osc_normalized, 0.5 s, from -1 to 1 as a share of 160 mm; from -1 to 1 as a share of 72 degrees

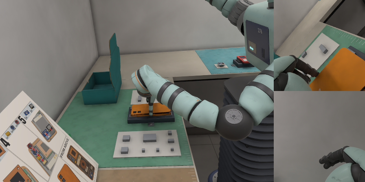R 466 -45 448, 40 75 -52, 91 -37 17, 81, tips 13 -10 103, 18 89 104, 3 90 105. L 524 73 40, 2 -8 -100, 0 100 -8, 49, tips 13 2 104, 13 -82 106, 5 -38 53. Camera 514 847 480, 7 -90 -42, -100 -4 -8

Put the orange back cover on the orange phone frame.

[0.000, 0.000, 0.000, 0.000, 0.000, 0.000, -1.00, 0.000, 0.000, 0.000, 0.000, 0.000, 0.000, 0.000, 0.000, 0.000, -0.001, 0.000, 0.076, 0.000, 0.000, 0.000, -0.35, 0.000, 0.025, -0.001, 0.000, -0.014, -0.007, 0.000, 0.000, 0.007]
